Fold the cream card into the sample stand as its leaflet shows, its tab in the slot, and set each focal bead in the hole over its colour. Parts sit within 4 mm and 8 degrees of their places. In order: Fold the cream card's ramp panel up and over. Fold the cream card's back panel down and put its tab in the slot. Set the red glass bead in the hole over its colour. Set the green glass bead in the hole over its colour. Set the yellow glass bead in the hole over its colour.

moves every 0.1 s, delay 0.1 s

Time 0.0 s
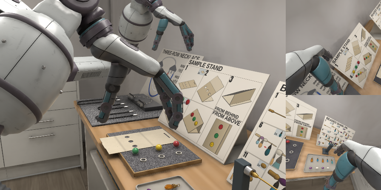C515 R500550382500600500600500491119t521487652i530630654m506630655e423568311 L533529542500600500400500509119t521513652i530370654m506370654e470560610

hold
B496501498
B485502493
B470504486
B456506479
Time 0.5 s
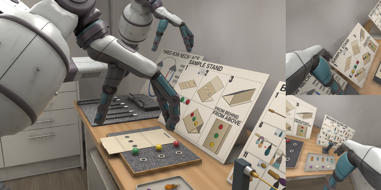C515 R496551381499600500599501490119t521487652i530630654m506630655e420568311 L532531541499600500400499510119t521513652i530370654m506370654e469560610

B445508474
B439510471
B438510471
B442509472
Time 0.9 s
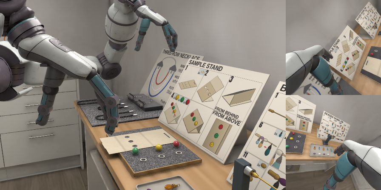C515 R465550376500600500598500482119t521487652i530630654m506630655e388568312 L513529533500600500401500517119t521513652i530370654m506370654e457560607

B449508476
B461506481
B475504488
hold
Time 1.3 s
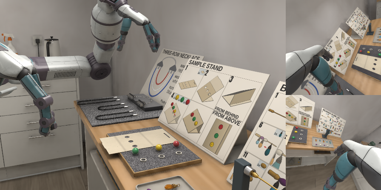C515 R439549375501600500597499476119t521486652i530630654m506630655e355568316 L496529528500600500403500523119t521514652i530370654m506370654e445560605

hold
hold
hold
hold
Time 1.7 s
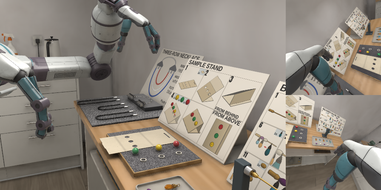C515 R439551374500600500597500476119t521486652i530630654m506630655e352568316 L497530528499600500403499524119t521513652i530370654m506370654e444560605

hold
hold
hold
hold
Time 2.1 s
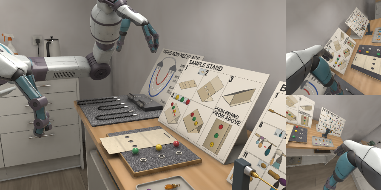C515 R438550374500600500597500476119t521486652i530630654m506630655e352568316 L496529528500600500403500524119t521514652i530370654m506370654e444560605

hold
hold
Le496495506
Le491486513
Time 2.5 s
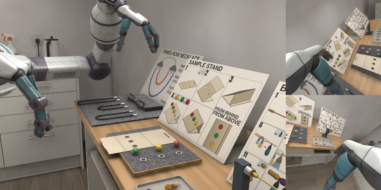C515 R438550374500600500597500476119t521486652i530630654m506630655e352568316 L496529528500600500403500524119t521514652i530370654m506370654e444560605

Le486479519
Le485478519
Le484479519
Le486480515
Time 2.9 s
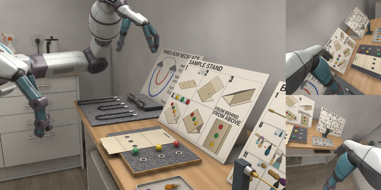C515 R438550374500600500597500476119t521486652i530630654m506630655e352568316 L496529528500600500403499524119t521514652i530370654m506370654e440553611

Le486480514
Le486480513
Le485480514
L500500500e487480512
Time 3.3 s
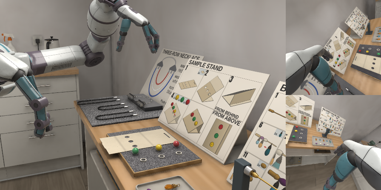C515 R438550374500600500597500476119t521486652i530630654m506630655e352568316 L496529528500600500403499524119t521514652i530370654m506370654e434544617

Le490488507
hold
hold
hold
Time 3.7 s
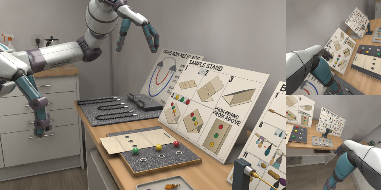C515 R438550374500600500597500476119t521486652i530630654m506630655e352568316 L496529528500600500403500524119t521514652i530370654m506370654e430539620

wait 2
Lt522489503i501491497m500496500
Lt559453496i503475488m500480496
Lt573416475i505466479m500462488
Lt547393450i507461469m500452477
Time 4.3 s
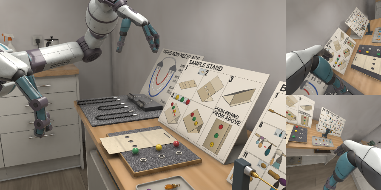C515 R438550374500600500597500476119t521486652i530630654m506630655e352568316 L496529528500600500403500524118t547501655i531361650m506363654e430539620

Lt496401443i505476478m501467481
Lt474437462
Lt481476486i500499498m500491491
Lt496500502i496509509m500503502
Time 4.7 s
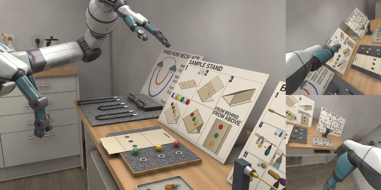C515 R438550374500600500597500476119t521486652i530630654m506630655e352568316 L496529528500600500403500524039t585381596i537325621m506317632e430539620

Lt496517512i489545532m499547524
Lt485533515i488584536m500608511
Lt470547509i492595522m502616466
Lt460553497i499572503m503578443
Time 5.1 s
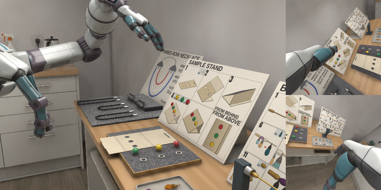C515 R438550374500600500597500476119t521486652i530630654m506630655e352568316 L496529528500600500403500524004t572391607i527366652m506367654e430539620

Lt471535492
Lt482521492
Lt491505494i501506498m500501492
R500500501t500501501i500499501m500498500 L500501500t496502496i501506498
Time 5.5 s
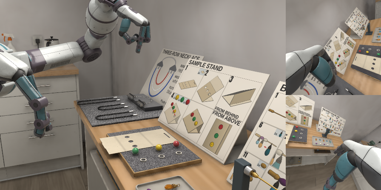C515 R438550374500600500597500476119t521486652i530630654m506630655e352568316 L496529528500600500403500524000t534443604i525435655m508445598e430539620

R501502506500498498500t500505501i500495501m500495500e494495498 L501503499499499500500i500501500
R503504514500496496500t500508501i500492501m500492500e489490496 L502507497497498500500t499501498i500502500
R506506527501492493500t500510501i500491500m500490500e486487495 L503514493493496500500i500501500
R508509538501489490500t500510500i500495498m500489500e491495497 L505520490490494499500
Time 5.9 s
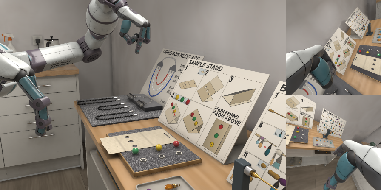C515 R439551377502600500598498478112t521491653i530621656m506625654e350566316 L497531527500600498403500522000t530445600i526438654m508445593e430540620

R510511546502486488500t500510500i500497498m500489500 L507525489487493499500
R511513548502485487500t500511500i500496499m500489500 L508528488486492499500
R511513549502485487500t500511500i500493500m500489500 L508529486485492499500
R511513549502486486500t500511500i500490500m500489500 L508529486485492498500
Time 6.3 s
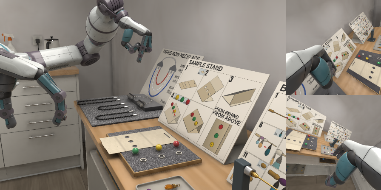C515 R444555394517598503598483496089t521504653i530615655m506612654e350567316 L499540522502598482401504513000t530446600i526440654m508445593e427546624

R511513550503485486500t500511500i500490500m500489500 L507529486485492498500e485513513
R511514550503485487500t500510500i500490500m500489500 L507529487485491499500
R511514549502485487500t500509500i500489500m500495500 L507529487485491499500
R512514549502485487500t500502500i500489500m500495500 L508530486485492498500
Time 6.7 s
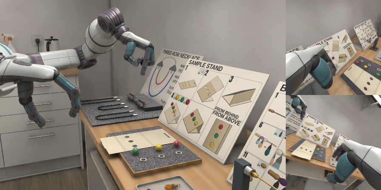C515 R449560415534594510593465515062t521518653i530603655m506598655e356577319 L503552515506593463400507499000t530446600i526440654m508445593e422552628

R512514549502485486500t500502500i500495500m500497500 L508530486485492498500
R512514549502485486500t500502500i500497500 L507530486485491499500
R511514548502485486500t500506499i500496499m500498499 L507531486486491499500
R511515547502485487500t500499500i500499500m500499500 L506533486486492498500
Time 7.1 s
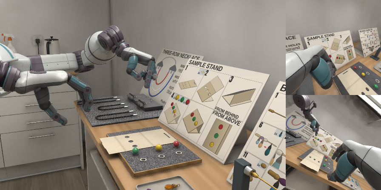C515 R455565435547586520580449532051t521522653i530594655m506593654e364589325 L506564509513583446401507486000t530446600i526440654m508445593e419558630

R511518544502485487500t500501500i500499500 L506537487485492498500e493515503
R511522542502485487500t500499500i500501500 L506541488485491499500e495517501
R509525539503485487500 L505544489486491499500e496520500
R509525535503486487500 L504543489487492499500e497522499
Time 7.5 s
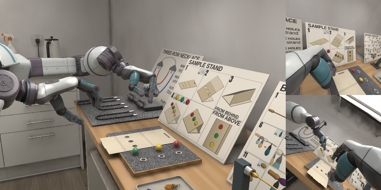C515 R460572454556576532561436546048t521524653i530592654m506592654e369603333 L510578503522571433404504473000t530446600i526440654m508445593e417565631

R508523530502487488500 L503536491489494499500
R507519524501490490500 L502527494491495499500
R504512515501494494500 L501516497495497499500
R502506507501497497500 L500507498
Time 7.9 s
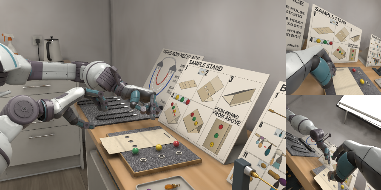C515 R463580467561566544541426554048t521524653i530592654m506592654e369612339 L511592499529559425407500464000t530446600i526440654m508445593e416573630

hold
hold
hold
hold
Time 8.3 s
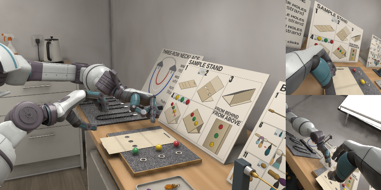C515 R464581469562564546538425554048t521524653i530592654m506592654e369613340 L511594498530558424407500463000t530446600i526440654m508445593e416574630

R501510500 L502507497
R501521500 L503514494499499500500
R502533499 L503518493
R502536499 L503515495
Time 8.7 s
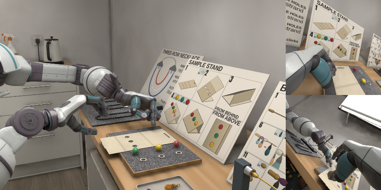C515 R464587469561564546538425554048t521524653i530592654m506592654e367615340 L512598497531557424407500462000t530446600i526440654m508445593e417576629

R504530501 L501511497
R506520503 L500507499
R508508503m500501500
R508502503
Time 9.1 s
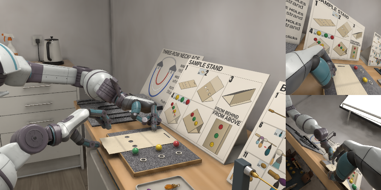C515 R466598469561564546538425554048t521524653i530592654m506592654e362620341 L513601496531557424407500462000t530446600i526440654m508445593e417579628

R508495503
R508491503
R508486503
R509481503
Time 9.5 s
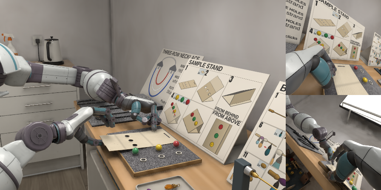C515 R469595470561564546538425554049t522523653i530592654m506593654e365620343 L513601496531557424407500462000t530446600i526440654m508445593e417579628

R510476503t499501501 Li500501500
R511470503501500499500
R514465505501501499500
R519461506501502499500
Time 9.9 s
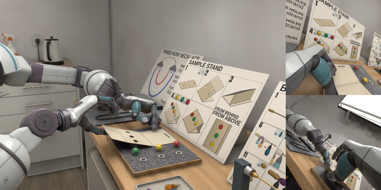C515 R473585471562563546537424554049t521523654i530592654m506593654e373616344 L513601496531557424407500462000t530446600i526440654m508445593e417579628

R526462508501504499500 Li499502499
R531466511501505498500
R535472514501506498500t500502499 Li500503499
R539478515501507498500 Li500504499
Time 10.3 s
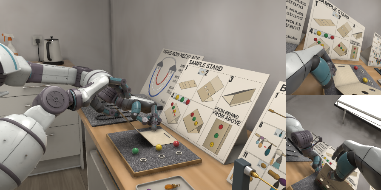C515 R484570475565562544539423551049t521523654i530592654m506593654e387612350 L513601496531557424408500462000t530445600i526441653m508445593e417579628

R542486515501507498500
R544494516501507498500 Li499500500
R544502516501507498500t499500500 Lt500499500
R543510517500507498500t499499500
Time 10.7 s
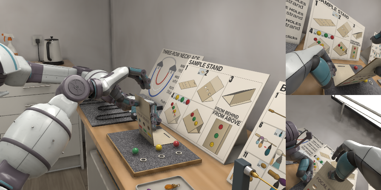C515 R501564481570560538542422546047t522525653i530592654m506593654e400612364 L513601496531557424407500462000t530446600i526441653m508445593e417579628

R542518516500508498500
R539523515500507498500
R528527511500505501500t500499500 Li499500500
R516526505498503504500
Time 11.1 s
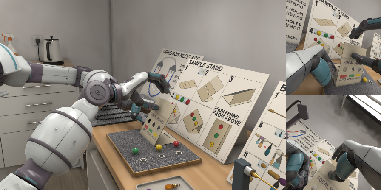C515 R518571487574559532545421542047t521525653i530592654m506593654e407617378 L513601496531557424407500462000t530446600i526441653m508445593e417579628

R502525499496502507500t500498500 Li499499500
R494520496496501509500
R492514496497500508500
R496507498498500505500t501499500 Li499498500
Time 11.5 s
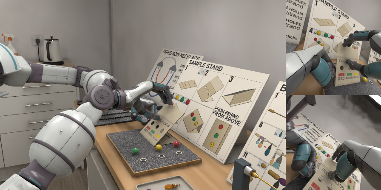C515 R518580486568568528554428544048t521524653i530592654m506593654e408618380 L513601496531557424407500462000t530446600i526441653m508445593e417579628

R499503500t501499501
hold
Li499497501
hold
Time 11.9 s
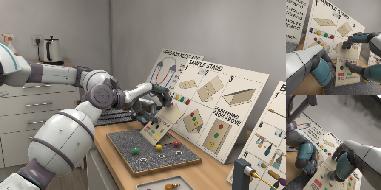C515 R517582486566570527556430545049t521523654i530592654m506593654e408617378 L513601496531557424407500462000t530446600i526441653m508445593e417579628

hold
Rt501500500
R502501500
hold
Rt500501499
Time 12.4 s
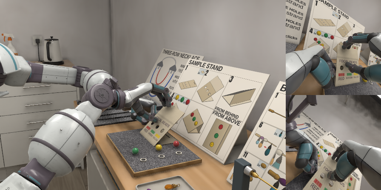C515 R518582486566570527556430545049t522523654i530592654m506593654e408616378 L513601496531557424407500462000t530446600i526441654m508445593e417579628

hold
R501501500
Rt500501500
R502502501499500503500
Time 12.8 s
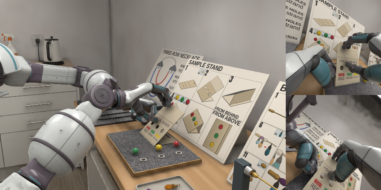C515 R518582486566570527556430545048t522524653i530592654m506593654e408616378 L513601496531557424407500462000t530446600i526441654m508445593e417579628

R504503501498500506500e511477492
R507504502496500510500e518459487 Li499497501
R510505502494500514500e523447487
R511505502493500517500e525448495
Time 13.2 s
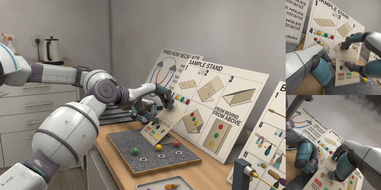C515 R519583487559577524562438548047t522524653i530592654m506593654e412608376 L513601496531557424407500462000t530446600i526440654m508445593e417579628

R512506503493500518500e524456504
R511506503493500517500
R510505503493500517500t500499500
R509505503493500517500i500500501
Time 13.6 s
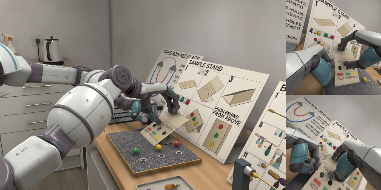C515 R523586487539591515575459552048t522524653i530592654m506593654e422590376 L513601496531557424407500462000t530445600i526440654m508445593e417579628

R508505503493500518500
R507506503493500518500e517470520
R506507502492500517500e516464518
R505508502492500517500i501501500e515465519
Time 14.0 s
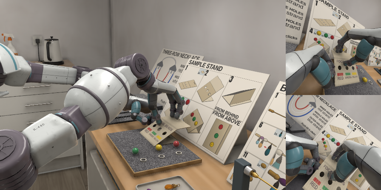C515 R524588488515599507582484555048t522524653i529592655m506593654e429578384 L513601496531557424407500462000t530445600i526440654m508445593e417579628

R504508501493500517500e514472523
R502509500493500517500
R499510499493500515500
R496509498495500511500
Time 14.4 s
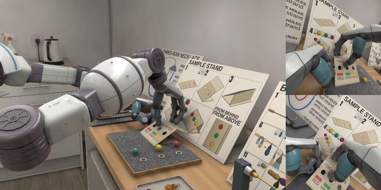C515 R524591488491600497582509556049t522524653i530593655m506593654e435567393 L513601496531557424407500462000t530445600i526440654m508445593e417579628

R493505497
R493501496500500500500
R494500497500500498500i499499499
R497499498500500498500i499498499
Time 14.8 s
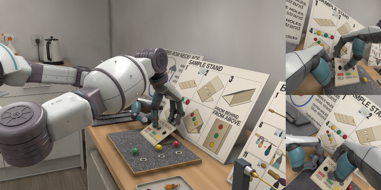C515 R521593487485599494582516556050t522524653i530594655m506593654e435565395 L513601496531557424407500462000t530445600i526441654m508445593e417579628

Ri499497499
Ri500496500
hold
Ri500496500
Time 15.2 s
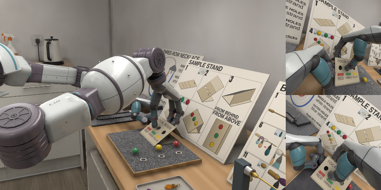C515 R521593486487599494582514556049t522524653i530594654m506593654e435566393 L513601496531557424407500462000t530445600i526440654m508445593e417579628

hold
hold
Ri500497500
R500501500
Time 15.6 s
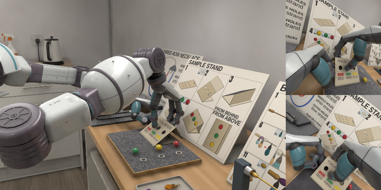C515 R521592487486599494582514556049t522524653i530593655m506593654e435566393 L512601496531557424407500462000t530445600i526440654m508445593e417579628

R498501499501500498500
R495500498502501496500
R492501496503501494500
R492503496503500494500
